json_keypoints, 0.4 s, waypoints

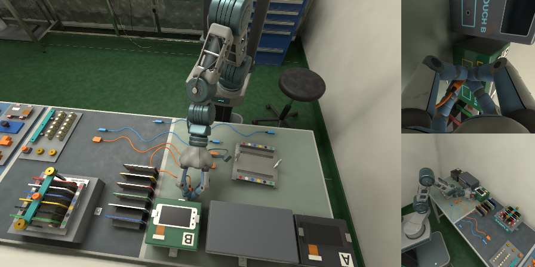R 670 133 61, 80 15 -58, 55 -58 60, 0, tips 0 -11 149, 8 0 150, 0 8 150, -30 0 159. Base. Camera 821 217 689, -51 -18 -84, -34 94 0
{"arm": {"points": [574.2, 114.9, 130.2, 664.7, 139.2, 54.7, 675.7, 127.7, 66.8], "thumb": [0.0, -10.9, 149.2], "index": [7.9, 0.0, 149.9], "middle": [0.0, 8.0, 149.9], "ring": [-29.6, 0.0, 159.5]}, "base": [0.0, 0.0, 0.000]}

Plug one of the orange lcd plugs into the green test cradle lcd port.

{"arm": {"points": [533.8, 90.7, 160.3, 626.7, 99.9, 84.2, 635.6, 86.5, 96.2], "thumb": [0.0, 6.9, 137.9], "index": [-22.0, 0.0, 123.5], "middle": [0.0, -22.3, 123.5], "ring": [25.3, 0.0, 115.6]}, "base": [-0.1, 0.0, 0.000]}
